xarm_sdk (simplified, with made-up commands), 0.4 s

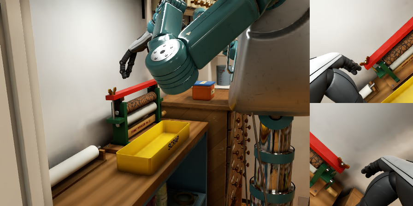R 438 -281 284, 0 0 -100, 100 0 0, 96, tips 15 -12 123, 21 106 124, 4 106 125. L 392 174 287, 0 0 -100, -100 1 0, 96, tips 15 12 123, 21 -106 124, 4 -106 125. Base. Camera -28 1031 412, 40 -89 -22, -92 -40 -3
right.set_servo_cartesian([438.2, -280.8, 284.1, 180.0, 0.0, 90.0])
right.set_gripper_position(850)
right.move_thumb(15.0, -12.0, 123.1)
right.move_index(21.2, 105.6, 124.3)
right.move_middle(4.0, 106.3, 125.3)
left.set_servo_cartesian([391.5, 174.5, 287.2, -179.8, -0.2, -90.7])
left.set_gripper_position(850)
left.move_thumb(15.2, 12.0, 123.1)
left.move_index(21.2, -105.7, 124.2)
left.move_middle(4.1, -106.2, 125.3)
base.move(0.0, 0.0, 0.0)

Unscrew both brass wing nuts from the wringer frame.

right.set_servo_cartesian([418.4, -236.7, 282.2, 180.0, 0.0, 89.5])
left.set_servo_cartesian([391.5, 174.7, 287.2, -179.8, -0.2, -90.7])
base.move(-0.1, 0.0, 0.0)
